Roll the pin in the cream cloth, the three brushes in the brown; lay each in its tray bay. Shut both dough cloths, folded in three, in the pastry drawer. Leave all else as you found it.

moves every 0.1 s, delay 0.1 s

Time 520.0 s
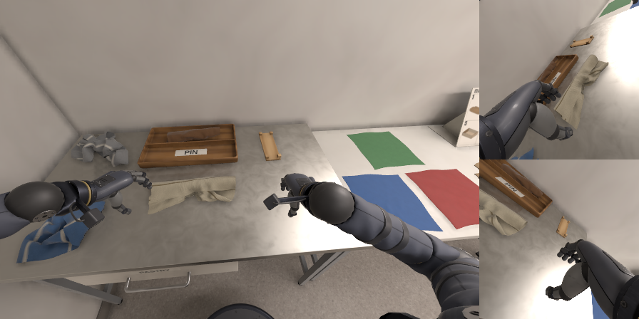C546 R538620325499600509495491600069t515505624i521589625m504589625r487589622l473591609e611606275 L427617325507598516459518410069t515495625i521411626m504411625r487411622l473410609e363559235 E494546

hold
hold
R493500502500498499500t500507500i500494500m500495500r500495500l500495501 L499500500499500501500t500496500i500504500m500505500r500504500l500504500
R484500505499496499500t500513500i500488500m500488500r500488500l500488501 L497500501499500502500t500489500i500511500m500512500r500511500l500511500
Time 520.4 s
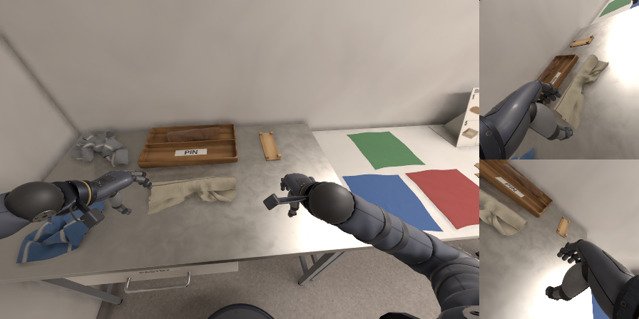C546 R538620325500600509495491600069t515505624i521588625m504589625r487589622l473591609e611606275 L427617325507598516459517410069t515495625i521411626m504411625r487411622l473410609e364559235 E494546

R475501508498494498500t500503500i500499500m500499500r500494500l500495500 L494501502498500503500t500489500i500511500m500512500r500511500
R468502510498493497500t500509500i500496500m500498500r500495500l500496499 L493503503497500503500t500499500i500500499m500501500r500505500l499503499
R466504510498492497500t500502500i500496500m500496500r500497500 L494504503497500504500t501489498i500505499m500503499r500503500l499501499
R467504510498492497500t500504500i500495500m500495500l500497500 L494505503497500504500t500497500i500503500m500502500
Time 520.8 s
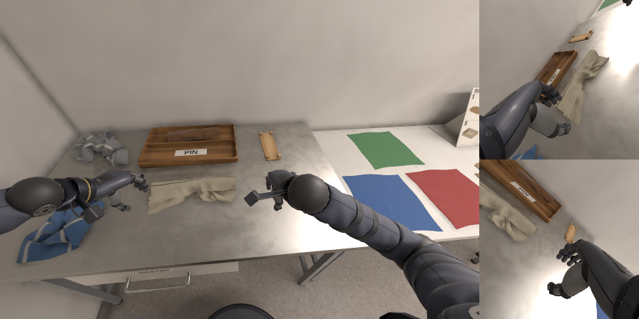C546 R526620328502600506485494599052t515515624i521581625m504583626r487580622l473582609e601610283 L425618326503599512459512410052t515487625i521419625m504420626r487421622l473420609e364559236 E494546

R469505510498492497500t500501500i500496500m500495500 L494506503497500504500t500501500i500501500m500501500
R469506510498492497500t500510499i500495499m500498499 L495508503497500504500t500491499i500506500m500504500
R469507509498492497500t500501500i500499500m500498500l500499500 L495509503497500504500t499500500i500501500m500501500
R470507509498492497500 L495510503497500504500
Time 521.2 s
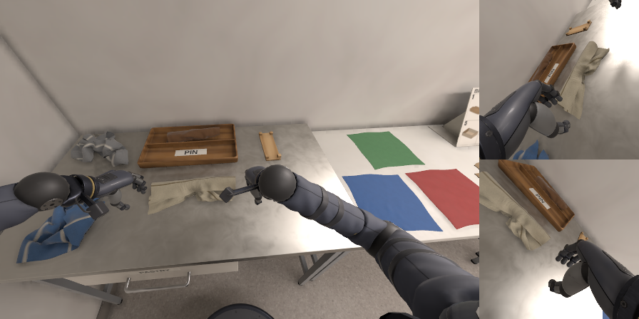C546 R512623333507600503473499596040t515521624i521575625m504577625r487577622l473579609e587611292 L422621327496600508458506409040t515479624i521425625m504424625r487422622l472422609e364561239 E494546

R470508509498492498500 L496511503497500504500t500505500
R471509509498492498500e479496512 L497511504497500504500t500502500
R472510508498492497500 L498511504497500504500
R472510508498492497500 L499511504497500504500
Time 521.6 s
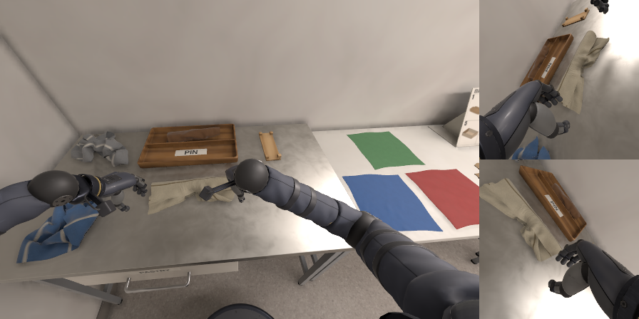C546 R499627337512599501461504592043t515518624i521576625m504576626r487577622l473579609e577610297 L420626329491600503458499409043t515482624i521424625m504424625r487423622l472422609e365563243 E494546

R472510508498492498500 L498512504497500504500
R473511508498491497500 L499513504497501504500
R472513508499491496500 L500514505498502506500
R471514509500491494500 L501516505499503507500
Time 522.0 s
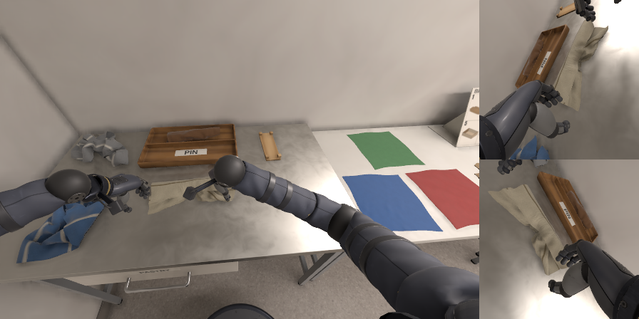C546 R487632340517599499450509586043t515518624i521576625m504576626r487577622l473579609e567609301 L419632330484599498457492410044t515482624i521424625m504424625r487423622l472422609e366566248 E494546

R471517508500490493500 L501518505499505507500
R473521507500490493500 L501521505499506508500
R481525505501492494500 L501524503499504507500
R490525503501494495500 L501525502499503505500
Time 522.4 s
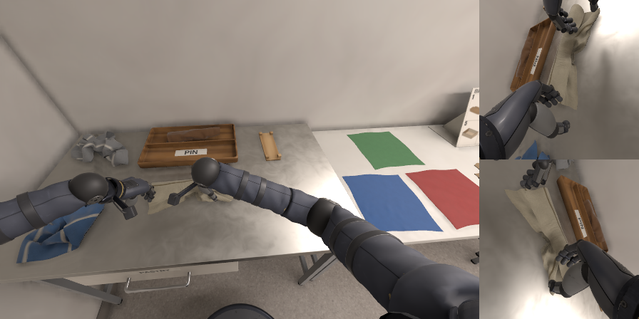C546 R475640344527596502439516578043t515518624i521576625m504576626r487577622l473579609e554606304 L419640332473596498452485413043t515482624i521424625m504424625r487423622l472422609e369570254 E494546

R497522500500496498500 L501522501500502503500
R499517499 L501517500
R500510500 L501509499
L500503499
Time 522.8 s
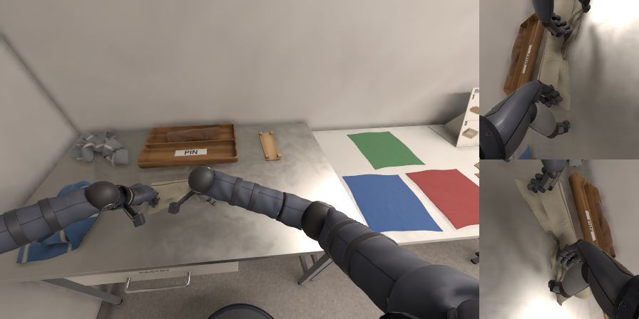C546 R473649344530595504436517575043t515518624i521576625m504576626r487577622l473579609e551608303 L419649333469595498451483415043t515482624i521424625m504424625r487423622l472422609e370574256 E494546

hold
R501500500
hold
hold
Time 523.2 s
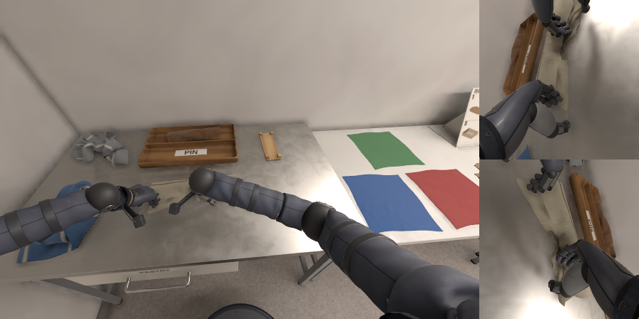C546 R473649344530595504436517575043t515518624i521576625m504576626r487577622l473579609e552608302 L419649333469595499451483414043t515482624i521424625m504424625r487423622l472422609e371574256 E494546

L500500500
R500501500 L500501500
L500502500
R500501500 L501502500
L501503500
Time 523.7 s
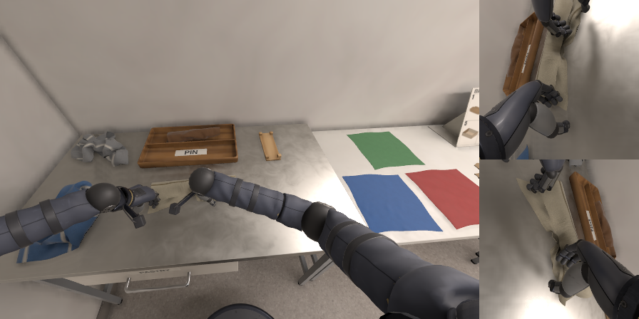C546 R473649344530595504436517575043t515518624i521576625m504576626r487577622l473579609e552608302 L419650333469595499451483414043t515482624i521424625m504424625r487423622l472422609e371575256 E494546

R500501500 L500503500
L500504500
R500501500r500501499
L499503499i501497501
R500502501
Li501496501
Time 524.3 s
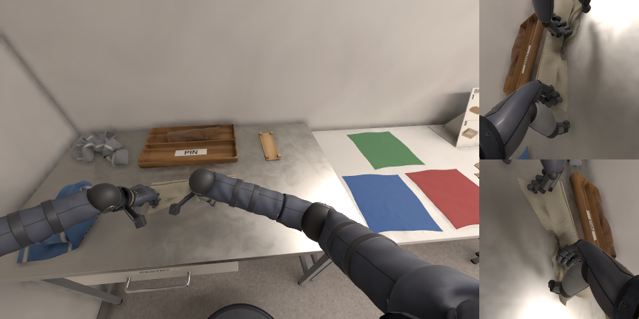C546 R473650344530595504436517575044t515518624i521576625m504576626r487577621l473579609e551608302 L419650333469595499451484414043t515482624i521426625m504424625r487423622l472422609e371575257 E494546

Rr500501501
Li501496501
hold
Li501495501
R501501498 L500503498
R502501496 L500503496
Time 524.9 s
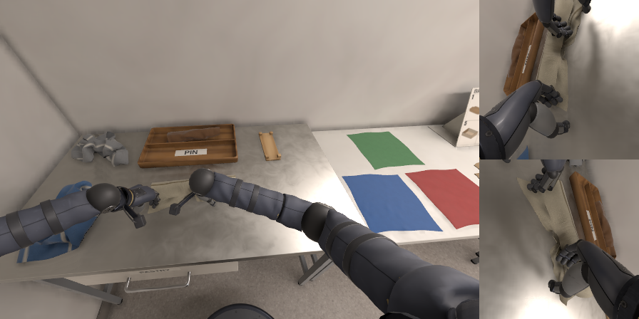C546 R473650344530595504436517575044t515518624i521576625m504576626r487577622l473579609e551608302 L419650333469595499451484414043t515483624i521425626m504424625r487423622l472422609e371575257 E494546

R503502492 L500503494i501495500
R505502488r500499500 L500503492
R506501487 L501503491i501497500
R506501487 L501503491i501499500
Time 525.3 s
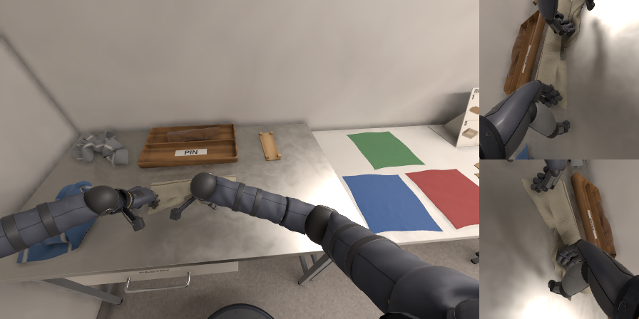C546 R475650340530595504436516575044t515518624i521577625m504576626r487577622l473579609e553610301 L419650331469595500451484414045t515483624i521420625m504424625r487423622l472422609e370574255 E494546

R507502488 L500503492i501500500
R507502488 L500503491i501502500
R508502489i501499500 L500503491i501503500
R508501489 L499503492i501504500
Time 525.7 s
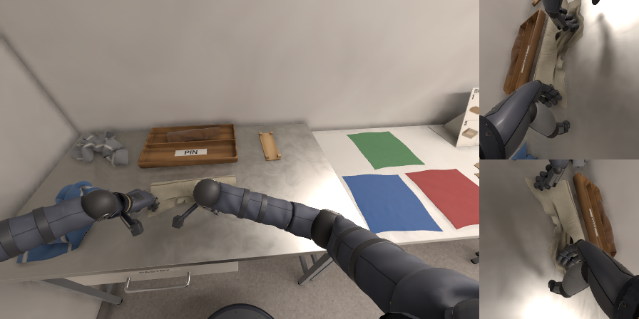C546 R478650335529595504436516575044t515518624i521577625m504576626r487577622l473579609e557612299 L419650328469595500451484414046t515483624i521420625m504424625r487423622l472422609e369574253 E494546

R509502489 L499503492
R510502490 L500503492i500503500
R511502491 L500503492
R511502491 L500503492
